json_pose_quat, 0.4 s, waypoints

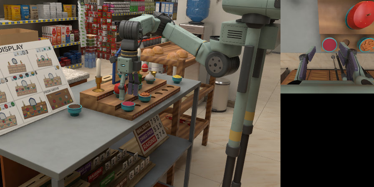R 502 302 96, 0 1 -100, 0 -100 -1, 70. Base. Camera -89 1277 475, 46 -83 -31, -87 -50 5
{"arm": {"position": [0.502, 0.302, 0.096], "rotation": [0.003, -1.000, 0.001, 0.002], "gripper": 0.070}, "base": [0.000, 0.000, 0.000]}

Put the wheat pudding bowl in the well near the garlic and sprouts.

{"arm": {"position": [0.501, 0.304, 0.096], "rotation": [0.002, -1.000, 0.001, 0.001]}, "base": [-0.007, 0.055, -0.002]}
